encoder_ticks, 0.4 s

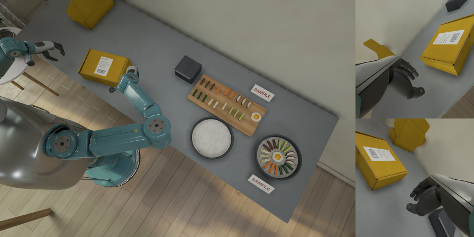R joints 100 68 -111 126 46 -46 55, 463 -238 147, 5 2 -100, 93 37 6, 19, tips 15 30 124, 21 63 125, 4 63 125. L joints 27 45 -21 125 43 -80 19, 465 232 148, 5 -2 -100, -92 38 -5, 35, tips 15 -22 124, 21 -72 125, 4 -72 125. Torso joints 321. Base. Camera 109 -642 1066, 24 13 -96, 33 -94 -5
3180,2819,781,3478,2576,1530,2675,19,15,30,124,21,63,125,4,63,125,2357,2561,1813,3473,2539,1141,2265,35,15,-22,124,21,-72,125,4,-72,125,321,0,0,2048

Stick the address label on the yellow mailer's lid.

done
